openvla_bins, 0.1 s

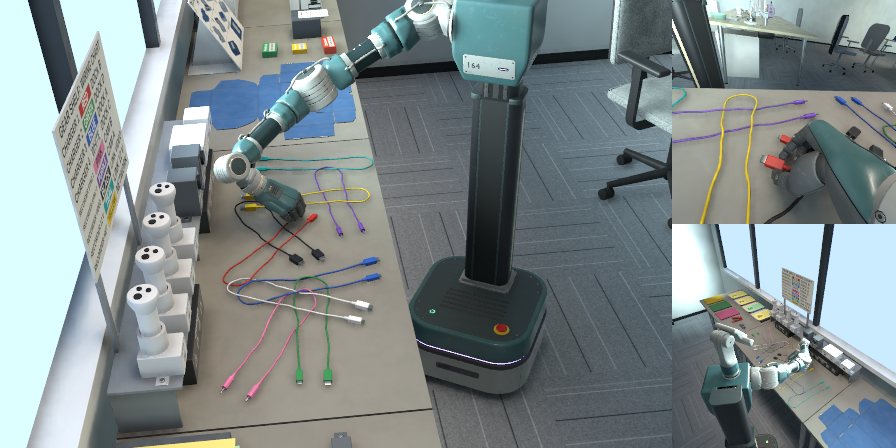R -108 -31 2084, 23 49 84, 91 20 -37, 6, tips 16 32 124, 15 63 126, 7 44 74, -10 40 66, -21 39 60. Base. Camera 1168, -5 -82 -57

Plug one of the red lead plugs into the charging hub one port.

128 126 127 128 128 128 0 128 128 128 128 128 128 128 128 128 128 128 128 128 128 128 128 128 128
